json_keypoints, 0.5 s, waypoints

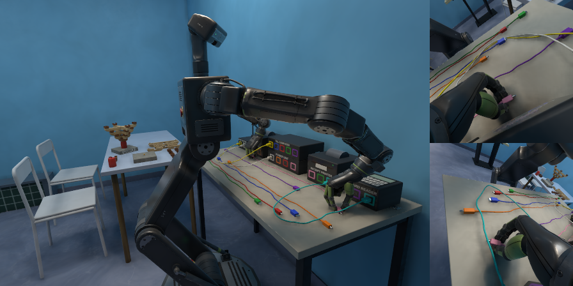R 424 -329 16, -8 -11 -99, -81 59 0, 9, tips 15 33 125, 25 57 126, 7 58 125, -10 40 66, -22 39 59. L 378 343 17, 20 18 -96, 97 14 22, 11, tips 15 -31 125, 24 -58 126, 6 -56 125, -10 -40 66, -21 -39 59. Base. Camera -142 -939 444, 21 95 -24, 97 -23 -5
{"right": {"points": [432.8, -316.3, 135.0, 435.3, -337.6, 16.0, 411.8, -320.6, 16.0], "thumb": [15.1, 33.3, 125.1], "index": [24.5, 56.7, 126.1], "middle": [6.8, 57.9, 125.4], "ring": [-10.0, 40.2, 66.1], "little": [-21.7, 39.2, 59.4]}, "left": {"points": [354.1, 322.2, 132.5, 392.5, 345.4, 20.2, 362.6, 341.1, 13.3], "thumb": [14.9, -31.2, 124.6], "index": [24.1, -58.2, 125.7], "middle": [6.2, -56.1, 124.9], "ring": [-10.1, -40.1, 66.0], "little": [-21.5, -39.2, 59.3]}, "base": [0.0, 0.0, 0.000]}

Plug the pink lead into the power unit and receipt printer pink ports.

{"right": {"points": [431.5, -317.0, 137.9, 430.4, -336.0, 19.0, 414.2, -324.3, 18.9], "thumb": [17.8, 60.8, 113.5], "index": [21.1, 45.3, 120.4], "middle": [5.6, 47.4, 119.8], "ring": [-10.0, 40.2, 61.5], "little": [-20.6, 40.2, 56.1]}, "left": {"points": [354.0, 321.8, 135.3, 387.4, 344.5, 21.9, 368.1, 341.7, 17.4], "thumb": [17.9, -60.5, 113.4], "index": [21.0, -42.5, 120.6], "middle": [5.2, -46.9, 119.4], "ring": [-10.0, -40.1, 60.7], "little": [-20.1, -40.2, 55.0]}, "base": [0.0, 0.1, 0.000]}
